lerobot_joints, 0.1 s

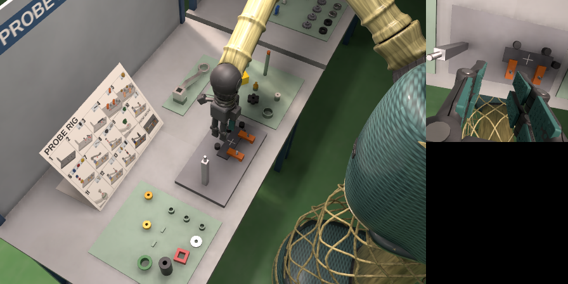R joints 124 26 55 120 110 61 -85, 592 -10 224, -1 0 -100, -28 -96 0, 40. Torso joints 748. Base. Camera 401 727 1281, 16 -53 -83, -95 -31 1
{"j1.pos": 123.8, "j2.pos": 25.9, "j3.pos": 55.2, "j4.pos": 120.0, "j5.pos": 110.3, "j6.pos": 60.6, "j7.pos": -84.6, "grip.pos": 35, "t1.pos": 747.5, "forward.pos": 0.0, "left.pos": 0.0, "turn_left.pos": 0.0}

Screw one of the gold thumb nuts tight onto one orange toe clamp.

{"j1.pos": 122.8, "j2.pos": 22.3, "j3.pos": 57.4, "j4.pos": 113.5, "j5.pos": 113.5, "j6.pos": 62.7, "j7.pos": -85.7, "grip.pos": 35, "t1.pos": 747.5, "forward.pos": -0.1, "left.pos": 0.0, "turn_left.pos": 0.0}
